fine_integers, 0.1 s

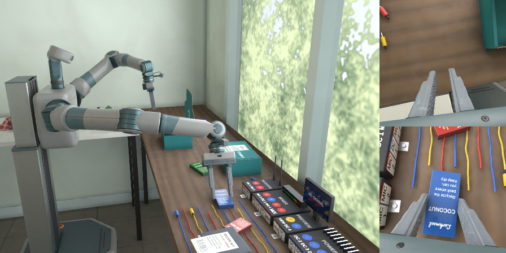R 735 -692 21, -3 -50 -86, -100 5 0, 57. L 568 255 156, 13 0 -99, -5 -100 -1, 24. Base. Camera 388 -1771 655, 19 94 -30, 98 -20 -1
73510,-69234,2080,18678,-19703,5065,5727,56839,25525,15559,-31310,772,-2109,2380,0,0,0

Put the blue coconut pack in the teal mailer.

73589,-69270,2731,18685,-19696,5014,5564,56863,25509,15545,-31322,769,-2106,2380,1,3,3
